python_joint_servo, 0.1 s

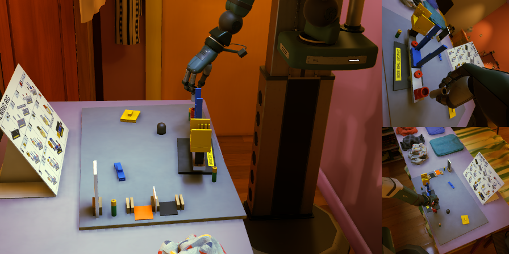R joints 71 23 133 -15 -19, 212 -435 181, -17 -12 -98, 56 -83 0, 13, tips 16 32 124, 24 61 125, 6 58 125. Torso joints 715. Base. Camera 1824 -651 885, -88 11 -46, 11 99 4
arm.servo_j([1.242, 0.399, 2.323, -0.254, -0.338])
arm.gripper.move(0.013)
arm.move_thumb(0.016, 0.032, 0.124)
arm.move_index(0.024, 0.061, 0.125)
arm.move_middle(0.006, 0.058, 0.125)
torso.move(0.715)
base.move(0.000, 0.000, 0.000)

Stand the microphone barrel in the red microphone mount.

arm.servo_j([1.217, 0.431, 2.325, -0.291, -0.331])
arm.gripper.move(0.000)
arm.move_thumb(0.016, 0.044, 0.120)
arm.move_index(0.023, 0.056, 0.123)
arm.move_middle(0.006, 0.052, 0.122)
